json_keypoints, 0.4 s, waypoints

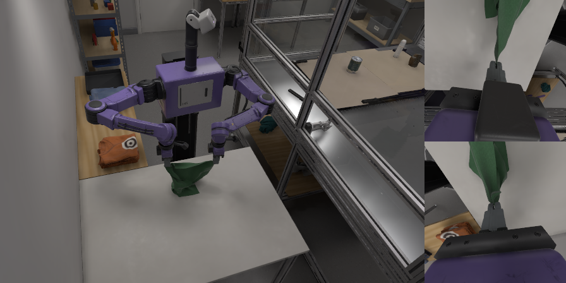R 410 -254 197, 0 0 -100, 96 -26 0, 2. L 474 -22 193, 0 0 -100, -96 26 0, 2. Base. Camera 1357 -528 1329, -63 34 -70, 41 91 7
{"right": {"points": [409.9, -254.0, 317.2, 399.5, -250.9, 197.2, 420.9, -256.8, 197.3]}, "left": {"points": [474.3, -21.4, 313.4, 463.6, -19.0, 193.4, 484.6, -24.8, 193.4]}, "base": [0.0, 0.0, 0.000]}

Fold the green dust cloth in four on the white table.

{"right": {"points": [416.6, -235.1, 380.5, 406.5, -231.7, 260.5, 425.3, -238.6, 260.4]}, "left": {"points": [505.7, 1.0, 380.7, 496.0, 4.5, 260.7, 514.8, -2.4, 260.7]}}
